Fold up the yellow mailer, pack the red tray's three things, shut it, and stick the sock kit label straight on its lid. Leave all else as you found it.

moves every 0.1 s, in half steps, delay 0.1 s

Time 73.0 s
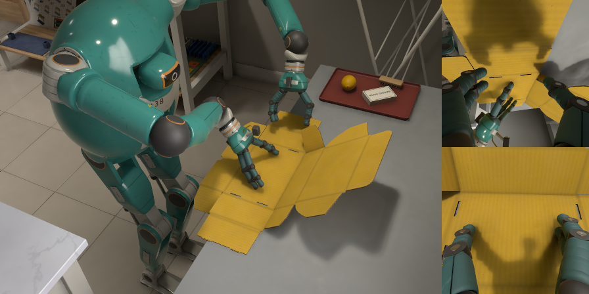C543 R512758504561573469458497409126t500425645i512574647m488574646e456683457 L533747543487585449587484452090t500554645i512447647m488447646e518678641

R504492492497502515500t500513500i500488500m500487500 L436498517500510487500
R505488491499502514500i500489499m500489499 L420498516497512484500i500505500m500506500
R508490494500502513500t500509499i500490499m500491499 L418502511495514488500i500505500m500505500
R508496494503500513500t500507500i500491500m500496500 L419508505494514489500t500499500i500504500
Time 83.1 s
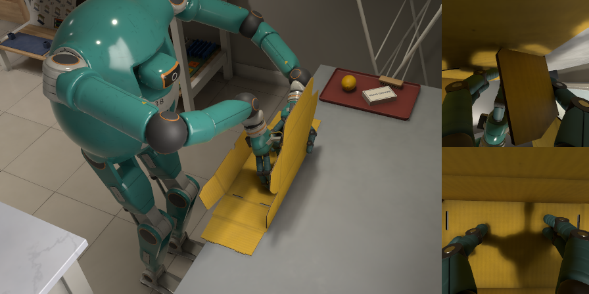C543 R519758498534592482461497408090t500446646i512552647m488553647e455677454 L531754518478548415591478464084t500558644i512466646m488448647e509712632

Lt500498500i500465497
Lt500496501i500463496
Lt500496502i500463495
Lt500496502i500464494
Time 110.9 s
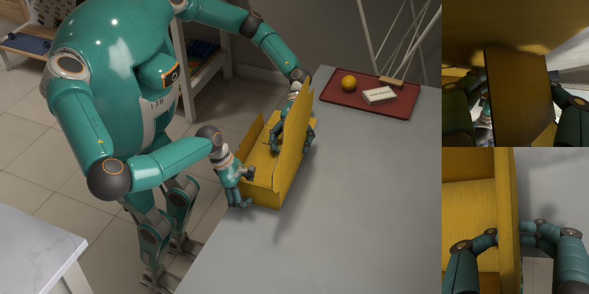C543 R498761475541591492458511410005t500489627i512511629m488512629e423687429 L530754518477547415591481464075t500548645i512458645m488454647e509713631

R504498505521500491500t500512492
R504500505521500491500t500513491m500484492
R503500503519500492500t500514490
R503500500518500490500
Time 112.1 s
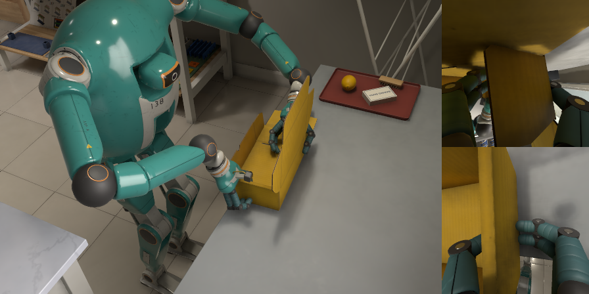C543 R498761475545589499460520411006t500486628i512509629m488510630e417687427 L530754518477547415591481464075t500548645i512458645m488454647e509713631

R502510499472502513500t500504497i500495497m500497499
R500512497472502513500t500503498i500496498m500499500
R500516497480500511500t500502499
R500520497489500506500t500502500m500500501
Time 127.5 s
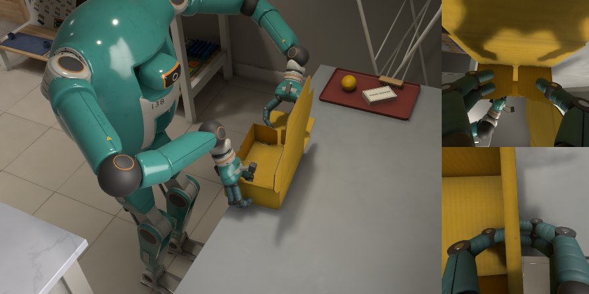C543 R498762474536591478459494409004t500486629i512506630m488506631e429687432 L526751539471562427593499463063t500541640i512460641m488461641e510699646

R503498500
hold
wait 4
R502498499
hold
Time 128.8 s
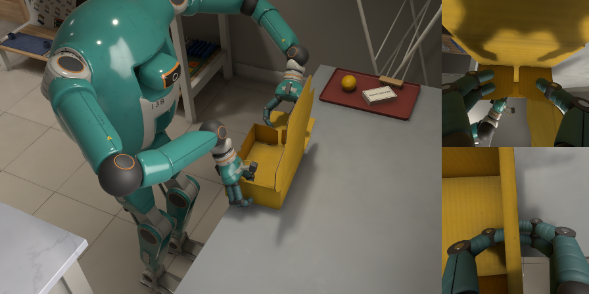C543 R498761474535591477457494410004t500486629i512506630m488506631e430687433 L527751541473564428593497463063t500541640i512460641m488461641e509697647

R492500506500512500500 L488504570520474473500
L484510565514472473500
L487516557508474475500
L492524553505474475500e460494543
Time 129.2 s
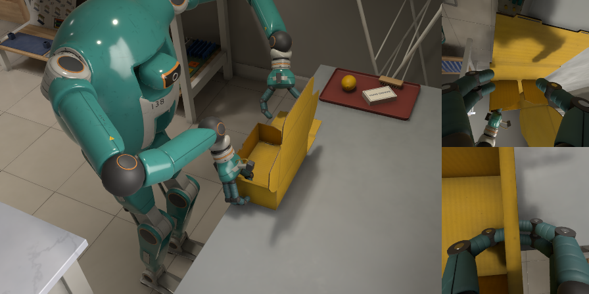C543 R496761475533591475451494413003t500486629i512506630m488506631e430688434 L527752555498576435596483477063t500541640i512460641m488461641e505682659

R500500500 L498530551502474475500e447530546
L505534550500472474500e434556546
L511536545494470471500
L512538540493472472500
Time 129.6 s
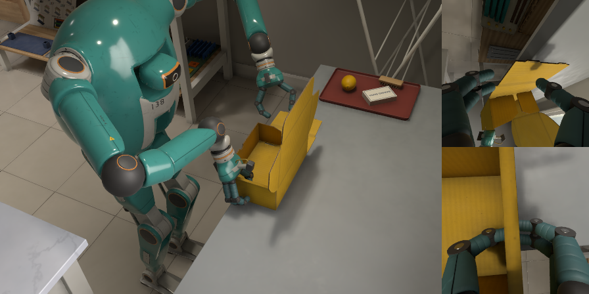C543 R496761475533591475451494413003t500486629i512506630m488506631e430688434 L527758567526575438593465496063t500541640i512460641m488461641e494686669

L510524525496482483500
L505508509499492493500
hold
L500502500
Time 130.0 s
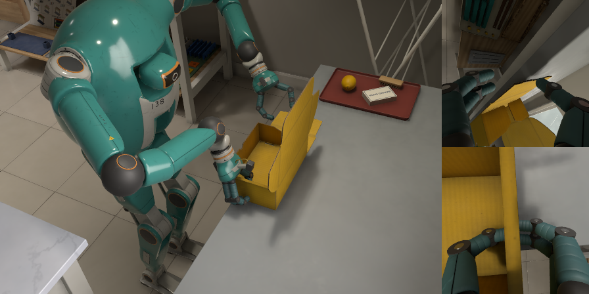C543 R496761475533591475451494413003t500486629i512506630m488506631e430688434 L530762572544568441587452510063t500541640i512460641m488461641e482698674

L506500498499500498500e494510499
L522496489495502491500e489526496
L534490482489506486500e485536491
L526474484482508484500e476528499
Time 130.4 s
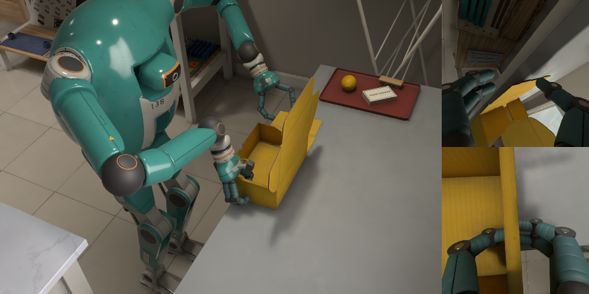C543 R496761475533591475451494413003t500486629i512506630m488506631e430688434 L532762571545565439586450511063t500541640i512460641m488461641e480701673

L511458488476508483500e466516510
L501450492471508487500e462512513
L497448490470508489500m500500501e463514512
L493450485470508491500e471516506
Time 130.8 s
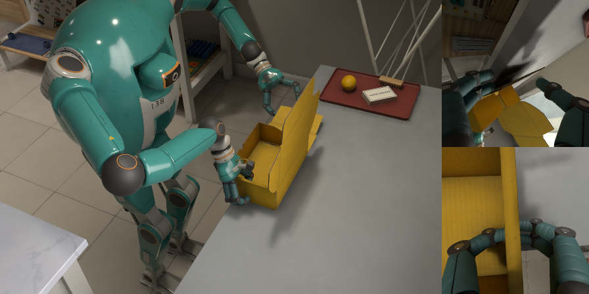C543 R496761475533591475451494413004t500486629i512506631m488506631e430688434 L535753568547549427581443514064t500541640i512460641m488460641e474705674

L490452475472508494500e482516500
L488458466478508495500
L483468460483510496500
L480480454493514495500
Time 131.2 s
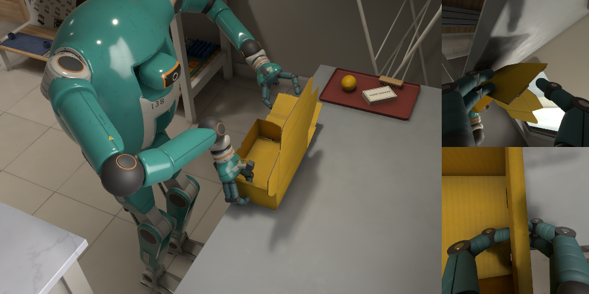C543 R496761475534591475451494413004t500486629i512507631m488506631e430688434 L533744564545532417579443520064t500541640i512460641m488460642e470709675

L478488448502518490500m500499500
L477496444512522483500e541504477
L477500447521524475500
L476502449527528470500
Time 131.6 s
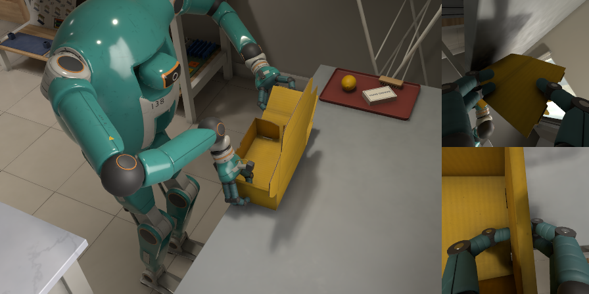C543 R496761475534591475451494413004t500486629i512507632m488507631e430688434 L528740552535528411576436510064t500541640i512460641m488460642e477710671

L479504455529528466500
R500500500 L481508461530528465500
L480508467533528465500t500499500
L484504471533526465500e558466470
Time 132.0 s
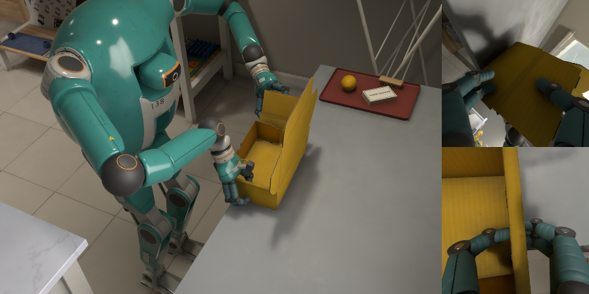C543 R496761475533591475451494413004t500486629i512507631m488506631e430688434 L523741542525539412557420481065t500542640i512460641m488460642e489707664

L487502475530526465500
L490498475530526465500
L494496477532526463500
L495496478532528463500
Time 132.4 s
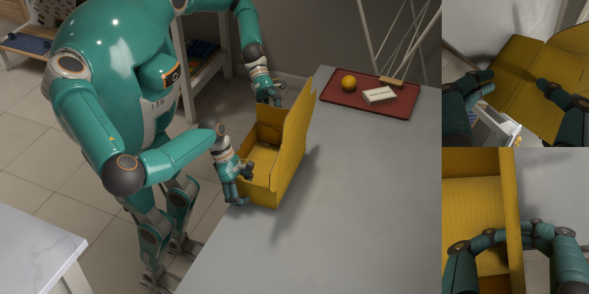C543 R496761475533591474451493413003t500486629i512506631m488506631e430688434 L520742536522554418527416452064t500541640i512460641m488460642e500700657

L495498478532528466500
L497506477533528468500
L498516476533528468500e543484442
L501528476534528469500t500502500
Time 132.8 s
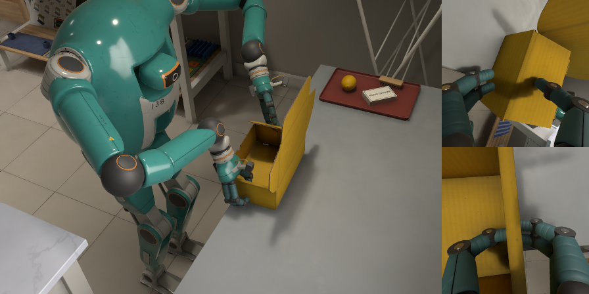C543 R496761475533591474451493413003t500486629i512506631m488506631e430688434 L520742532522566428493428431063t500540640i512460641m488460642e510695648

L502534477531526475500
L501524486520516486500
Lt500500501
hold
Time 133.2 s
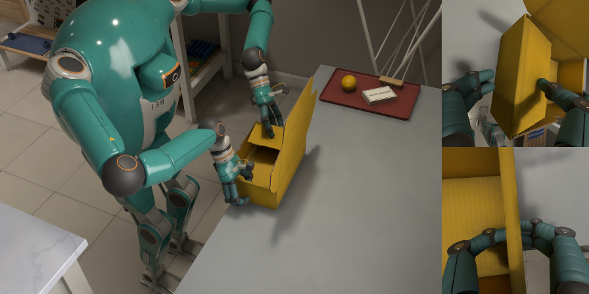C543 R496761475533591475451493413003t500486629i512506631m488506631e430688434 L520748528524576439469447421065t500542640i512460641m488460642e516694637

hold
hold
L497508497503498497500i500504495m500503495
L495512494505498496500t500499500i500512490m500512489
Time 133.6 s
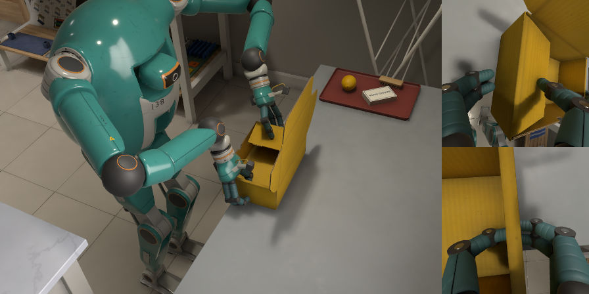C543 R496761475533591475451493413003t500486629i512506631m488506631e430688434 L520748528524576439469447421065t500542641i512460641m488460642e516694637

L495516494507502496500i500512491m500512490
L499518496509504495500i500506497m500507497
L503518495513506494500t500493499i500497503m500497504
L502516493521506493500
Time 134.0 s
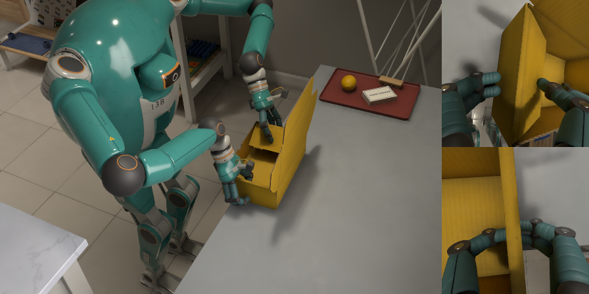C543 R496761475533591474451493413003t500486629i512506631m488506631e430688434 L520751527526578443466452419054t500542640i512472632m488471632e517696634

L503514495524506491500t500491495i500501496m500502496
L503514497525508490500t500493493
R500498500499502498500 L502514499525508490500
L500514497525506490500t500496494i500502499m500502498
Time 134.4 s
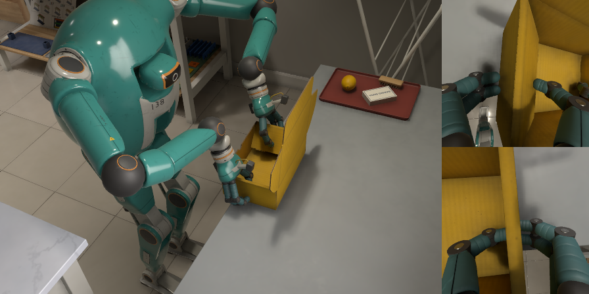C543 R496761475533591475451493413003t500486629i512506631m488506631e431688434 L521754527528585455460468414046t500534636i512471631m488471631e520695625

L500514497528502490500
L502512499528500490500i500502500
L502510499528500490500t500498499i500502500m500502500
L500512500530502489500t500495498i500505500m500505500
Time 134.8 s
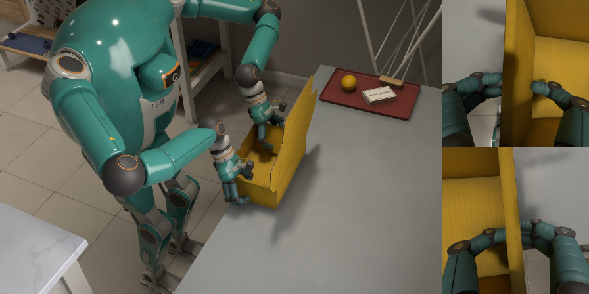C543 R496761475533591474451493413003t500486629i512506631m488506631e431688434 L521757526533590472456488411042t500531630i512473630m488473630e522695614

L500512500530500489500
L499512498527500488500t500495499
L499508498516500492500t500496499i500504499m500504499
L499504498506500498500t500496499i500505498m500504499
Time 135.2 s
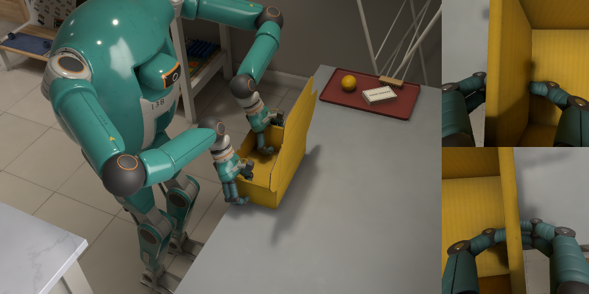C543 R496761475533591474451493413003t500486629i512506631m488506631e431688434 L521759527541591491456511411034t500527628i512476630m488476630e522695601

R501500502 Lt500496500i500507498m500505499
Lt500496499m500505499
hold
Lt500496499i500507498m500505499
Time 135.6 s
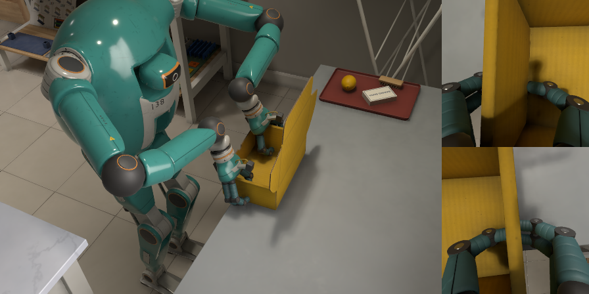C543 R496761475533591474451493413003t500486629i512506631m488506631e430688434 L521759527542591494456514411030t500525628i512477630m488478630e522695600

Lt500494498i500508497m500506498
L499500498498500501500t500493498i500509497m500508498
L500500500491500505500t500492498i500510497
L500498500481500508500t500492497m500508497
L500498500478502511500t500491497i500510497m500509497
L500498503476502512500t500491496i500510496e499494550
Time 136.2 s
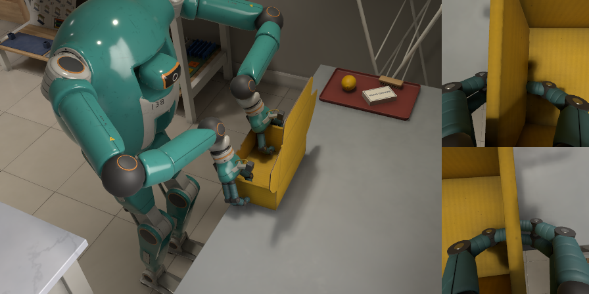C543 R496761475533591474451493413003t500486629i512506631m488506631e430688434 L521759527540591490456509411027t500524629i512479630m488480630e522695604

L500496503476500512500t500490496i500510497m500509497
L500498503478500511500t500489495i500510497m500509497
L501498502479500509500t500488494m500510496
L503498503482500510500t500487493i500510496m500511496
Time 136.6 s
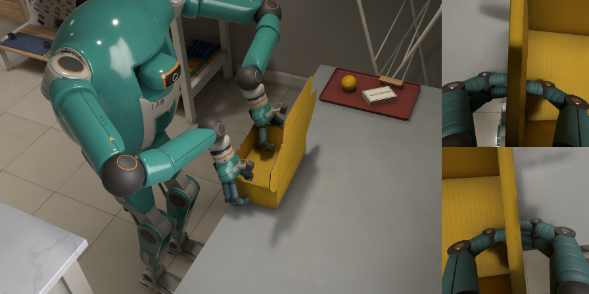C543 R496761475533591474451493413003t500486629i512506631m488506631e430688434 L521759528531591472455488411023t500522630i512483629m488482629e522694615

L501500504484500508500t500486492i500510496m500511496
L501500504484500508500t500485492i500510496m500512496
L503498503482500510500
L503498503484500508500t500485491i500510496m500512495
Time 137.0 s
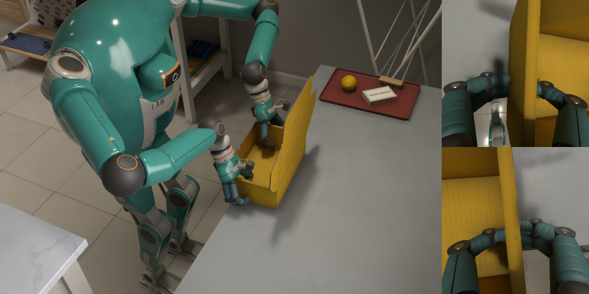C543 R496761475534591474451493413003t500486629i512506631m488506631e430688434 L522759529525588461456474414018t500520630i512486629m488484629e520695623

L503498503488498505500t500486491i500510496m500513495
hold
Rt500518488i500485490m500483488 Lt500487493i500509497m500513496
Lt500488493i500509497m500513496
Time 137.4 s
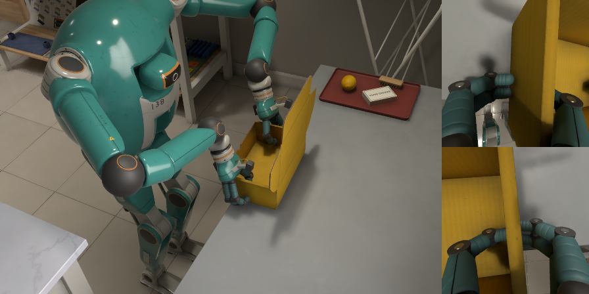C543 R496761475534591474451493413004t500486629i512506631m488507631e430688434 L522759529522586454458466416008t500514628i512490628m488487628e519695628

L499498498502500499500t500487492i500510496
L499500498511500494500t500490493i500508496m500511496
L500504497521500488500t500492495i500506497m500509497
L500506497527498486500t500494496i500504498m500507497
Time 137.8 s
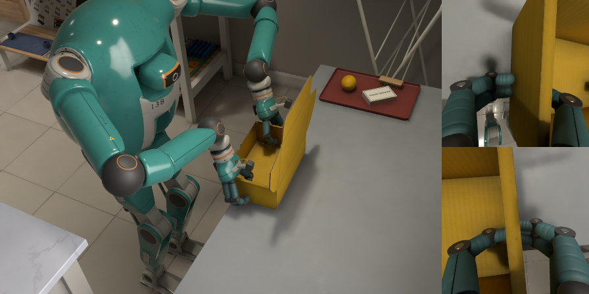C543 R496761475534590474451493413003t500486629i512506631m488506631e430688434 L522759529523587456457469415008t500514629i512490629m488488629e520695626

L499506498529498484500t500496497m500506498
L498508501529500484500t500498499i500503499m500504499
L500510503527500486500i500502499
L500512503521500491500t500499500
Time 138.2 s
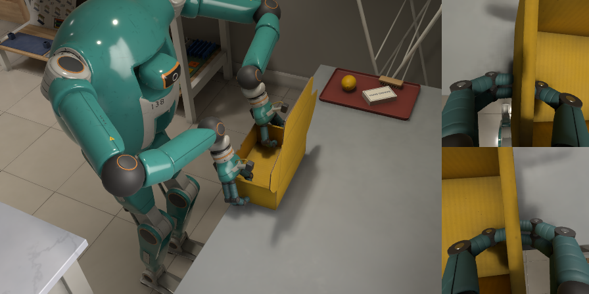C543 R496761475533591474451493413003t500486629i512506631m488506631e430688434 L522759530534591476455493411006t500513628i512490629m488490629e522695615

L500514503513500494500i500501500m500502500
L500512503m500501500
Lt500500501
Lt500498500i500503499m500503499
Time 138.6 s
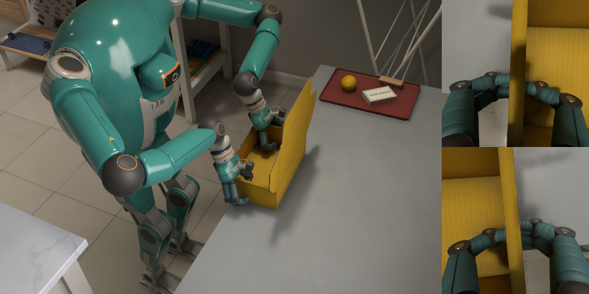C543 R496761475533591474451493413003t500486629i512506631m488506631e430688434 L522761530539591485455504411006t500513628i512490629m488490629e522695609

hold
L501508502t500496499i500505499m500504499
L501510502t500491495i500509496m500508496
L501512502t500485491i500514493m500513493
Lt500484490i500514492m500514492
L501512502i500515492
Lt500484490m500515492
Li500515491
L501514502t500485490i500514492m500514492
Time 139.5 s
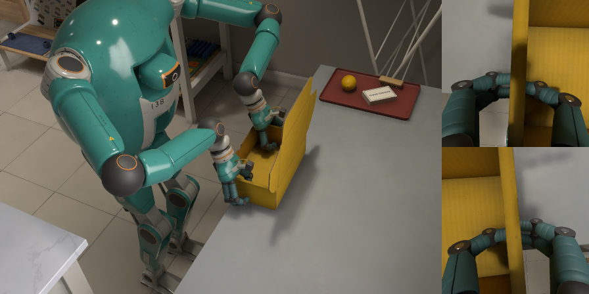C543 R496761475533591474451493413003t500486629i512506631m488506631e430688434 L522761530538591485455504411004t500512628i512491629m488491629e522695609

L501518502t500488493i500511494m500511494
L501524502t500492496i500509496m500508496
L501528502t500493496i500507497m500506498
L501532502t500494497i500506498m500505499
L500534503t500495498i500505499
Lt500496498i500505499m500504499
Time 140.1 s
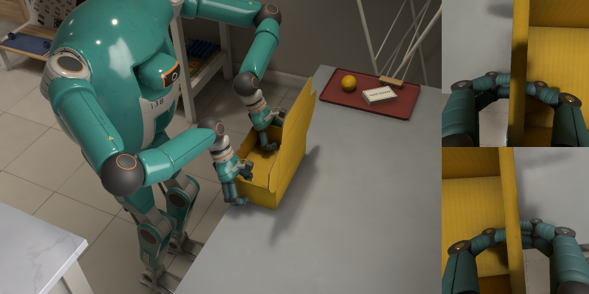C543 R495761475533591474451493413003t500486629i512506631m488506631e430688434 L522761530538591484455503411004t500512628i512491629m488491629e522696609

Lt500496499i500504499
Lt500497499
Lm500504500
Lm500503500
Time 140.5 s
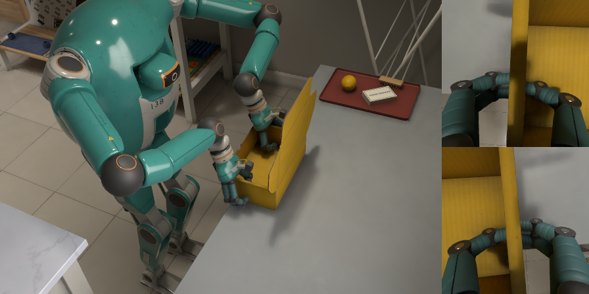C543 R495761475533591474451493413003t500486629i512506631m488506631e430688434 L522761530537591485455504411005t500512628i512490630m488491629e522696609

R506498501500500500500t500516489i500486491m500485489 L501530504m500504500
Rt500508495i500493496m500492495 L501518504t500492496i500508496m500508497
Rt500499500i500500501m500500501 L501500504t500486491i500513493m500513494
R503496500t500498500i500502500m500501500 L503494503t500483489i500515491m500515492
Rt500497500i500503500m500503500 Lt500483488i500516491
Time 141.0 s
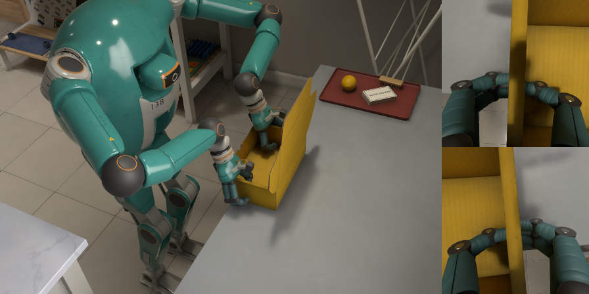C543 R496762475533591474451493413005t500485629i512507631m488507631e430688434 L522761530537592485455504411004t500512628i512491630m488491630e522695609

R500482500t500497499i500504499m500504499 Lt500482488m500515491
R500464500t500492500i500512499m500512499
R500442500t500485500i500518499m500519499 Lt500483488
R497424500t500489501i500516500 Lt500486491i500513493m500513493
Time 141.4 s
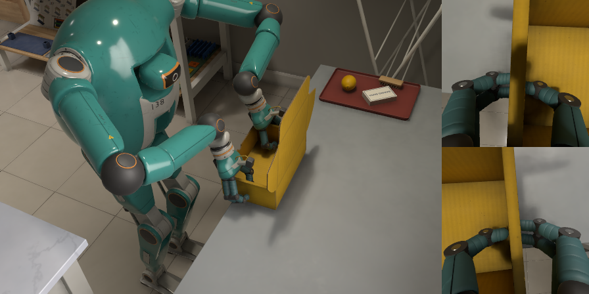C543 R496757475534591474451494413015t500480629i512512631m488512631e431686433 L523760530539591485455504411004t500512629i512491630m488491630e522695609

R498416501t500495501 Lt500487492i500512494m500511494
R500418500
R500444500m500501500 L523502499t500487491
R500478500t500501499 L556502498
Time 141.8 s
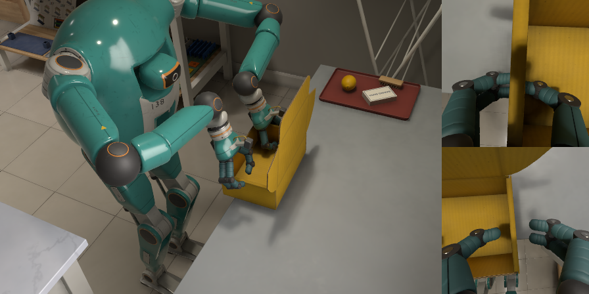C543 R496739475534591474451494413041t500470630i512528631m488528631e430676431 L523760530539591485455505411004t500512629i512491631m488491630e522695609

L574500499i500512493m500512493
L577500499t500486490i500512492
L576500497499502498500t500487491i500512493
L576500497i500511493m500511493
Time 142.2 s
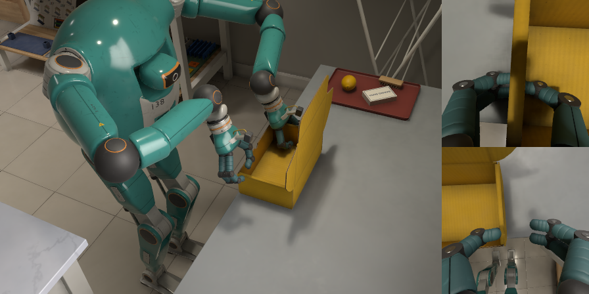C543 R496736475533591474451493413040t500471629i512528631m488528631e430674431 L537760530538591485455505411004t500512629i512491631m488491630e523692610

L577500499502502499500
L574502499i500512493
L551502499i500511493e502490493
L521500501499500498500
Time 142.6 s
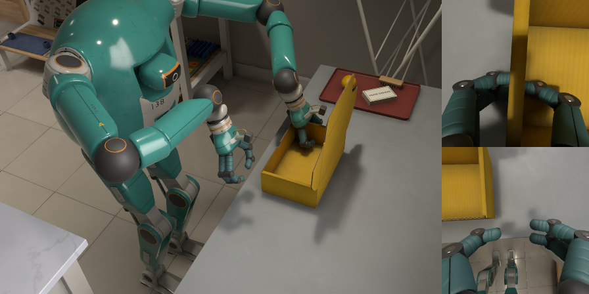C543 R496736475533591474451493413040t500471629i512528631m488528631e431674431 L553760529538591485454505412004t500512629i512491631m488491630e524690610

hold
hold
R471480472518498509500t500498500i500502500m500501500 L500502500t500488492i500510494m500510494
R443456443534496519500t500494504i500510508m500510508 Lt500494497i500505498m500505498
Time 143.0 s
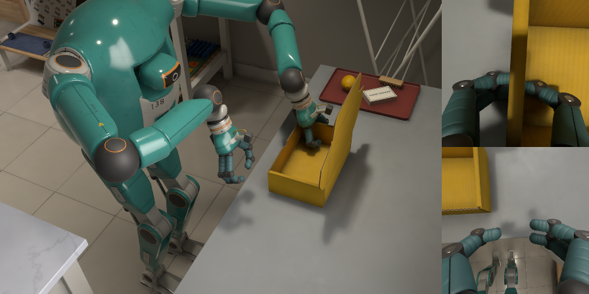C543 R496736475533591474451493413040t500471629i512528631m488528631e430674431 L556760529539591485454505412004t500512629i512491631m488491630e524689610

R427448428541496521500t500489512i500513514m500514514 Lt500501500i500500501m500500501
R431456435539494519500t500476515i500519513m500519513 L497492500t500502500i500498500m500498500
R460472461526496512500t500472511i500525508m500525508 L500452500t500503499i500497499m500497499
Rt500473504i500528503m500528503 L503404500t500503499i500496499m500496499
